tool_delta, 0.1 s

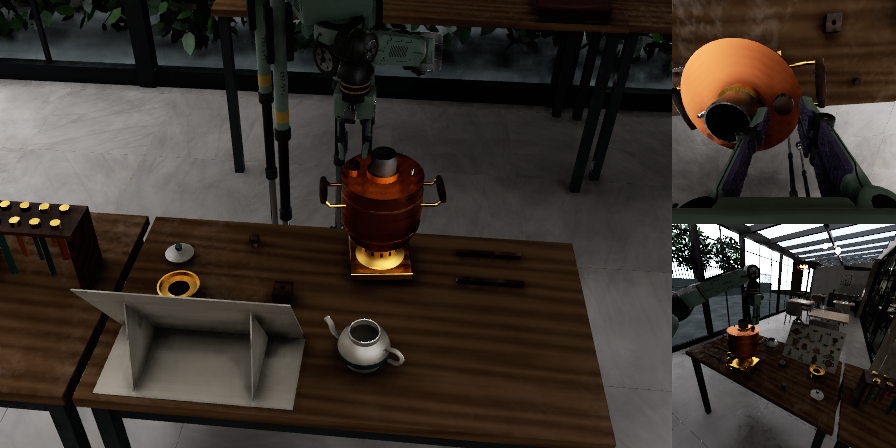R 37 902 1342, 0 100 0, -98 0 18, 34. Base. Camera 1243, 0 64 77, 100 0 0

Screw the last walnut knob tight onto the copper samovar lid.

R490517491500500485500 B500500500
